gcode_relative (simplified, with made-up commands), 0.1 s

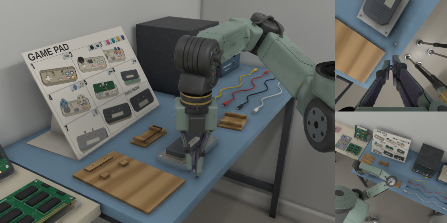R 484 125 69, 2 -5 -100, -82 -57 1, 6. Base. Camera 152 703 487, 52 -75 -41, -82 -57 0

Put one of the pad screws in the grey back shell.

G91 G1 X5.1 Y-22.3 Z0.7 A-3.4 B-1.1 C-2.6 S0.0
